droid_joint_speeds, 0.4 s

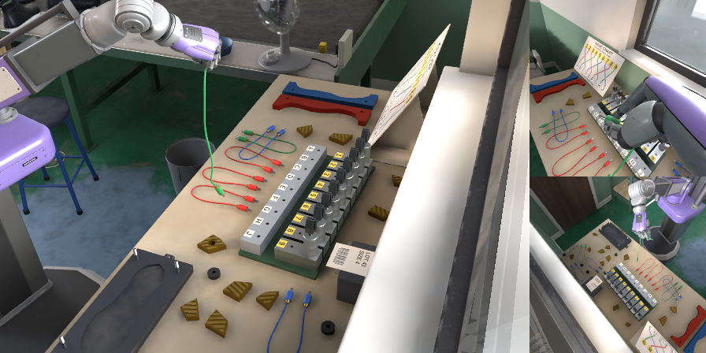R joints -18 117 175 36 -86 -7, 620 343 424, -28 37 -89, 75 66 4, 0, tips 21 39 122, 16 61 122, 7 33 70, -8 29 64, -17 31 56. Torso joints 590. Base. Camera 1395 -474 962, -48 63 -61, 81 58 -4

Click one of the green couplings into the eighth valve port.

[-0.05, -0.04, -0.083, -0.02, -0.01, 0.03, 1.00, -0.001, -0.009, 0.004, -0.001, 0.005, 0.003, 0.000, 0.000, 0.000, 0.000, 0.000, 0.000, 0.000, 0.000, 0.000, 0.000, 0.000, 0.000, 0.000]
